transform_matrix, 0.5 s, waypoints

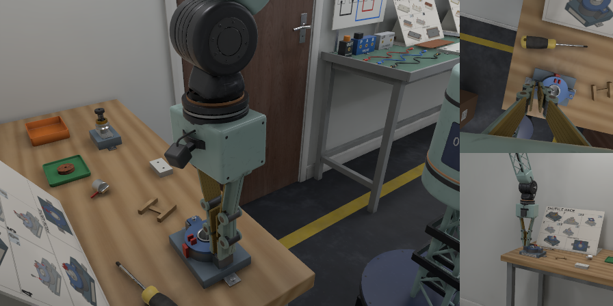R 820 -67 67, 0 0 -100, 13 -99 0, 8. Base. Camera 1042 317 487, -47 -74 -49, -84 54 -2
matrix: 0.992 0.129 -0.004 0.820 0.129 -0.992 -0.003 -0.067 -0.004 0.002 -1.000 0.067; gripper: 0.008
base: 0.000 0.000 0.000

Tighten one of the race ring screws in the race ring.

matrix: 0.994 0.112 -0.005 0.820 0.112 -0.994 0.001 -0.068 -0.005 -0.001 -1.000 0.068; gripper: 0.023
